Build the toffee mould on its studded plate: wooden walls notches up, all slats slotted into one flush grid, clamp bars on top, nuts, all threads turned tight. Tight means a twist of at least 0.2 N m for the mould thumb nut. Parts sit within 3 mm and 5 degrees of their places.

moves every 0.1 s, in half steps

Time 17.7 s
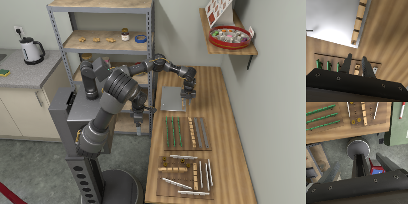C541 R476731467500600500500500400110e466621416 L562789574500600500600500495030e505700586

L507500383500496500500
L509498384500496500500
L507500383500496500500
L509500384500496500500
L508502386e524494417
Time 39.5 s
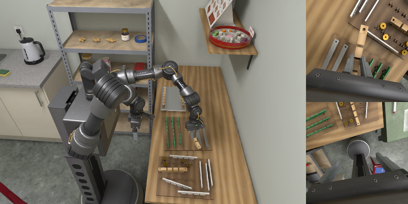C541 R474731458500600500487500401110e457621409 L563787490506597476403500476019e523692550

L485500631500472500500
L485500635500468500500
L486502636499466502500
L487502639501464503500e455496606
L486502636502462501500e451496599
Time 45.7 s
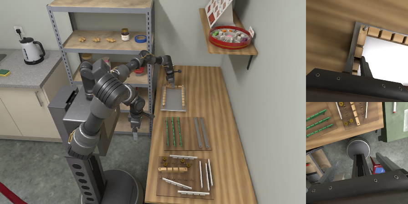C541 R474731458500600500487500401110e457621409 L543805653525597497491500400019e478711621

hold
L500502500500500500511
hold
hold
hold
L500486500
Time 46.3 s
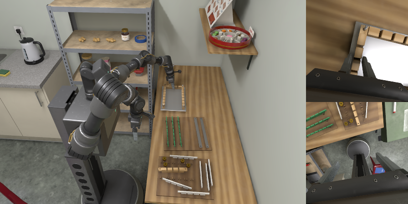C541 R474731458500600500487500401110e457621409 L543805654525597497491500400030e479711620

L500460500
L498438487
L496426463
L493434430501500503500
L489460398
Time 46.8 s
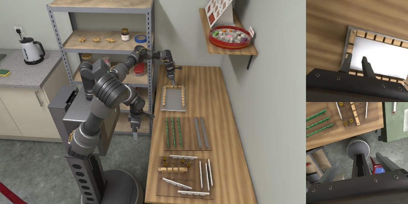C541 R474731458500600500487500401110e457621409 L542790644524597498491500400030e471704625

L488482376500500504500
L488494367500498504500
L489500366500498504500
L488502365500498504500
L488502365499500506500
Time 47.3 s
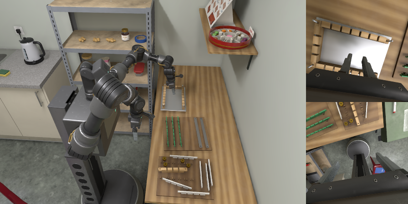C541 R474731458500600500487500401110e457621409 L540789611521598499493501400030e468703626

L486500364499500506500
L486502364500498507500e559490468
L487502366500498507500e568486459
L488500365499498506500e573486452
Re498502499 L487500366498498508500e578488444
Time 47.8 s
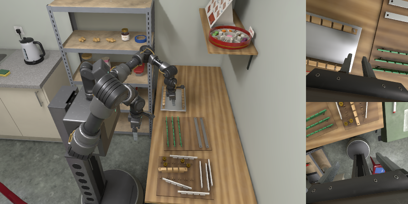C541 R474732458500600500487500401110e457621409 L537789576516599499494500400030e483700618

L487500369500498507500
L487500366500498507500
L487502366500498507500
L487500366499498506500e580492405
L487500366499500506500
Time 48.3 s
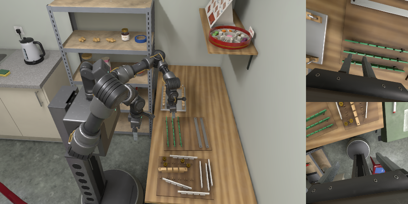C541 R474731458500600500487500401110e457621409 L534789542510599500496500400030e504698597

L487498366499500506500e569480388
L487498366500498507500e565478376
L487500369500498507500e554484374
L488500367499498506500
L488500367499498506500
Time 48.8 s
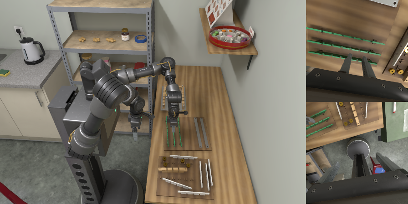C541 R474732458500600500487500401110e457621409 L531789512505600500497500400030e520695566

L487498366500498504500e526502371
L487500366500498504500e515484362
L487498366500500504500e505486366
L487498369e497498372
L487500369499500502500e489510374
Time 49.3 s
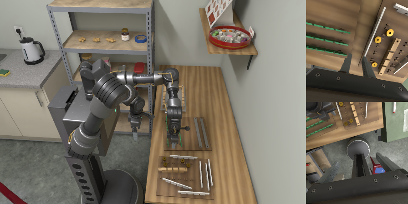C541 R474731458500600500487500401110e457621409 L528789474501600500498500400030e524694532

L487502369499498502500e480510377
L489502374
L491506390
L492512412
L495520439
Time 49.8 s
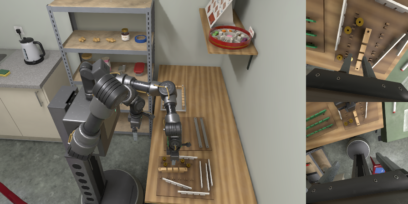C541 R474731457500600500487500401110e457621409 L525791446500600500499500400030e517698504

L498522464
L500520484
L501512494
L498506499
hold
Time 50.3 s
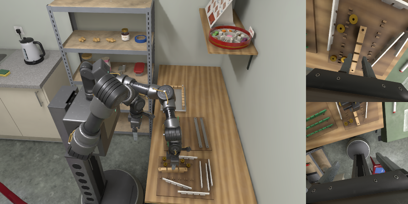C541 R474731458500600500487500401110e457621409 L525795443500600500499500400030e515701498

hold
L500500500
L500508500
L500528500
L500544500
L502548501
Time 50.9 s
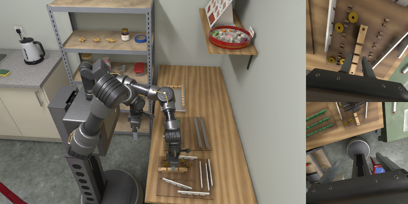C541 R474731458500600500487500401110e457621409 L525798443500600500499500400030e515705497

L502542501
L500530500
L500516500
L500506500
hold
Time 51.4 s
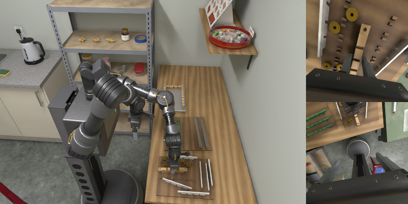C541 R474731458500600500487500401110e457621409 L525806443500600500499500400030e514709496

hold
hold
L500498500500500500469
hold
hold
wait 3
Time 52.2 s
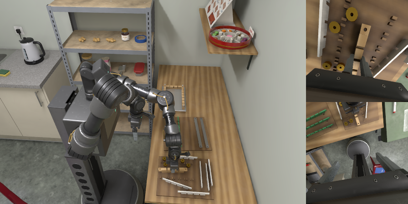C541 R474731458500600500487500401110e457621409 L525806443500600500499500400019e514709496

L499488502
L499464502
L501440510
L504422528
L505426559e525436564
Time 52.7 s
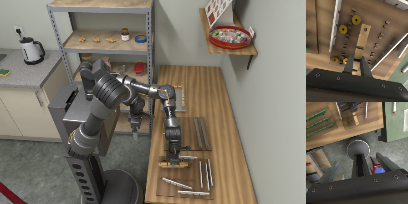C541 R474731457500600500487500401110e457621409 L526793447501600500499500400019e516702501

L509452594500502500500
L512478621
L513492631501502503500
L512498633501502503500
L510500632
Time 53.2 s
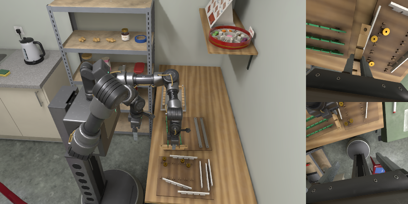C541 R474731458500600500487500401110e457621408 L528789477500600500497500400019e523694529

L511500630500502500500
L512500628e495490618
L513500631502504501500e487488616
L512500628e480490616
L511500630e472494618
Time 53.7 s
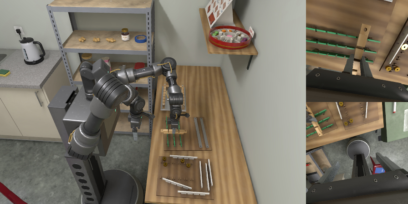C541 R474731458500600500487500401110e457621409 L531789511500600500495500400019e521692561

L511498630500502500500e463492617
L512498628
L511500630500504500500
L511500630
L513500631
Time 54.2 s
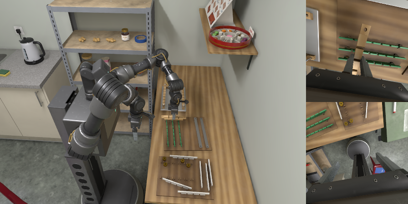C541 R474731458500600500487500401110e457621409 L534789544500600499492499400019e509692589

L512500628e441500584
L512500628503502499500e442500575
L512500621e443498564
L510502608
L507506586500500500500
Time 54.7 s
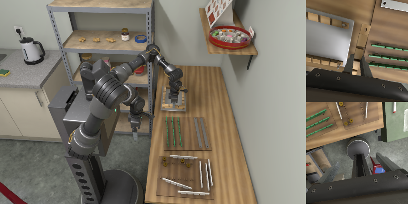C541 R474731458500600500487500401110e457621408 L536789574500600500491500400019e495693607

L507508562
L506512541
L503512523e491518511
L501510510e496518507
hold
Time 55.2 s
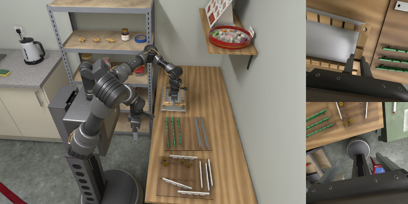C541 R474731458500600500487500401110e457621409 L537792582500600500491500400019e491696612

hold
hold
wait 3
L499498497
hold
hold
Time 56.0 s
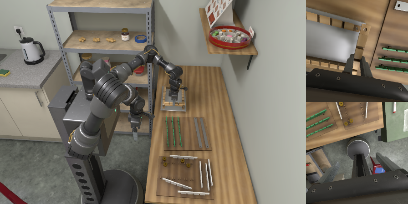C541 R474731458500600500487500401110e457621409 L537792582500600500491500400019e491696612

hold
L500500512
L501500522
L500500523
L501498517
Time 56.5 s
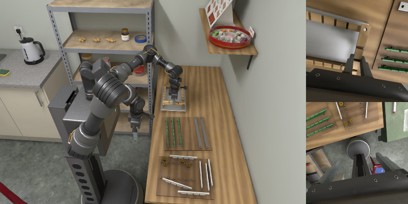C541 R474731458500600500487500401110e457621409 L537792586500600500491500400019e489697613

L501498510
hold
hold
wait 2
L500502500
L500504500
